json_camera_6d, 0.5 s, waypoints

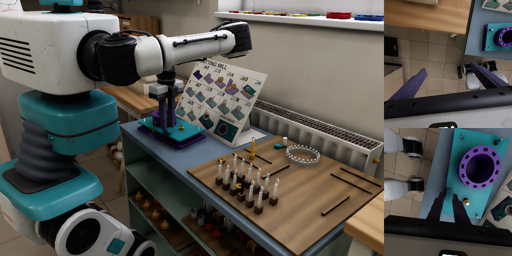R -93 -11 1090, -1 91 42, 68 -30 67, 26. L -392 -312 1236, -1 91 41, 79 26 -55, 128. Base. Camera 1236, 1 -91 -41
{"right": {"position": [-0.093, -0.011, 1.090], "rotation": [-0.734, -0.291, 0.614, 0.679, -0.298, 0.671], "gripper": 0.026}, "left": {"position": [-0.392, -0.312, 1.236], "rotation": [0.610, -0.319, 0.725, 0.792, 0.260, -0.552], "gripper": 0.128}, "base": [0.000, 0.000, 0.000]}

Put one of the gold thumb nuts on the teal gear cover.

{"right": {"position": [0.011, 0.034, 1.018], "rotation": [-0.887, -0.199, 0.417, 0.462, -0.358, 0.811], "gripper": 0.045}, "left": {"position": [-0.392, -0.312, 1.236], "rotation": [0.610, -0.319, 0.726, 0.792, 0.261, -0.551], "gripper": 0.128}, "base": [0.000, 0.000, 0.000]}
